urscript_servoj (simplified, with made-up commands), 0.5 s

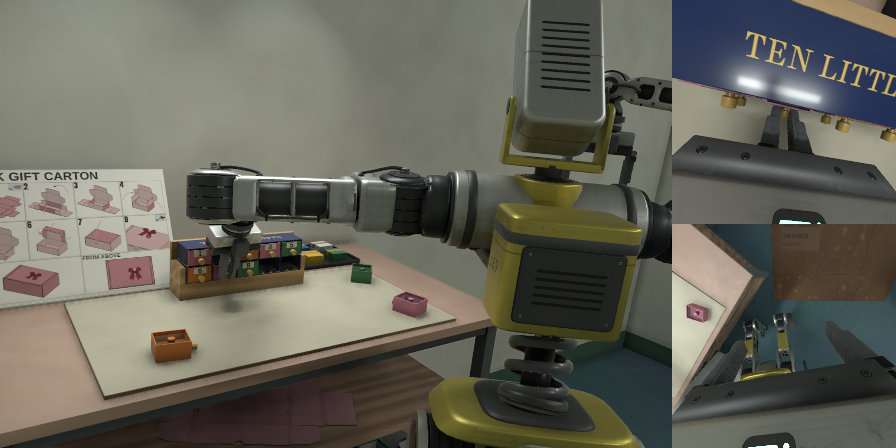R joints 147 46 -116 108 -49 96 -125, 353 -197 342, 0 0 -100, 0 -100 0, 110. L joints 93 105 -103 104 -106 65 -138, 333 577 71, 27 19 -94, 63 -78 2, 12. Torso joints 371. Base. Camera -832 280 490, 97 5 -23, 7 -99 9
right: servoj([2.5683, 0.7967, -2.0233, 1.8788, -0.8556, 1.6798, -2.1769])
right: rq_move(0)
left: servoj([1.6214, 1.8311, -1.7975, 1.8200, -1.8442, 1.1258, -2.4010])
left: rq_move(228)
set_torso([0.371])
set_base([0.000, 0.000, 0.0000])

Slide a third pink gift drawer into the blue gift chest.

left: servoj([1.6190, 1.8127, -1.7968, 1.7925, -1.8367, 1.1191, -2.4089])
left: rq_move(198)
set_base([0.000, 0.000, 0.0002])
